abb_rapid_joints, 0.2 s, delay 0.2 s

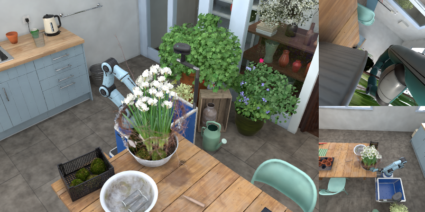R joints -106 -56 60 128 35 -48 -116, 273 444 941, 72 69 1, -69 72 -1, 0, tips 20 47 127, 22 64 130, 8 53 75, -12 52 66, -26 50 60. Camera 1386 1599 2360, -54 -58 -61, -73 69 0
MoveAbsJ [-106.2,-56.0,59.9,128.5,34.6,-48.4,-115.6], vmax, fine, tool0;
g_MoveTo 0.0;
Set_thumb [20.5,46.8,126.6];
Set_index [22.3,63.7,129.6];
Set_middle [7.6,53.1,74.7];
Set_ring [-12.1,51.6,66.3];
Set_little [-26.0,49.8,60.2];

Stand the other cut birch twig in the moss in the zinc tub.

MoveAbsJ [-103.9,-57.1,61.7,128.8,28.8,-47.1,-111.1], vmax, fine, tool0;
Set_thumb [23.4,57.9,120.9];
Set_index [25.0,51.7,122.7];
Set_middle [7.6,52.9,75.3];
Set_ring [-12.3,51.9,66.0];
Set_little [-25.5,49.8,60.2];
